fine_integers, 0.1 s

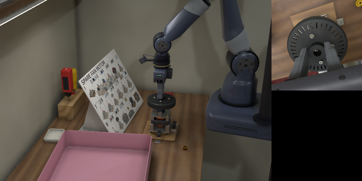R 365 112 180, 0 0 -100, 15 -99 0, 31. Base. Camera -75 1651 912, 31 -86 -41, -94 -34 0
36507,11189,17987,-31324,-2357,-18,3095,0,0,0

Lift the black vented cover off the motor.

36421,11113,21946,-31325,-2358,5,41,1,-4,0
